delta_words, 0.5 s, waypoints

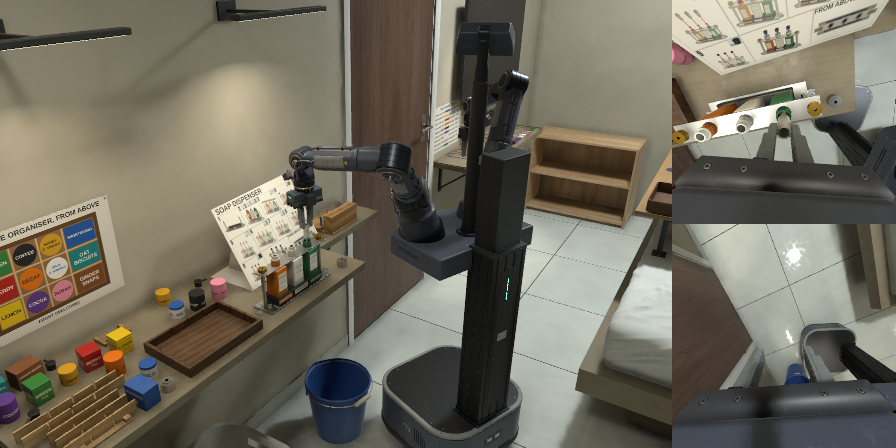R 579 785 2449, 0 100 0, 59 0 -80, 55. L -116 767 1705, 0 100 0, 80 0 60, 19. Base. Camera 982, -1 41 91, 100 2 0

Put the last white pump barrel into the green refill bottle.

R right 0 L down 14 tipaway 0 close 19 B500500500
